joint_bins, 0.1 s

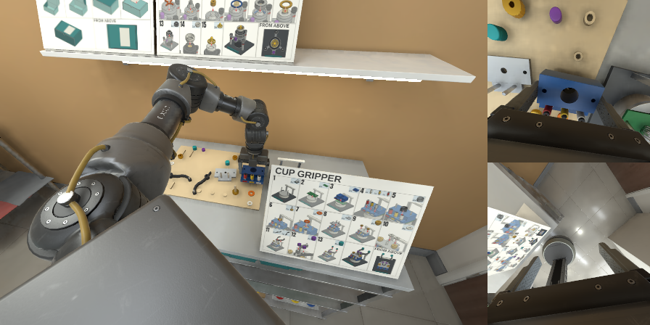R joints 134 30 -120 93 -84 37 145, 529 -288 376, 0 0 -100, 0 -100 0, 110. L joints 97 45 -122 90 -63 5 -12, 534 401 47, -1 0 -100, 56 -83 0, 100. Torso joints 815. Base. Head 44 44. Camera 111 57 635, 52 49 -70, 69 -73 0

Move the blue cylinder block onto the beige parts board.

128 128 128 128 128 128 128 255 128 128 128 128 128 128 128 208 128 128 128 128 128 128
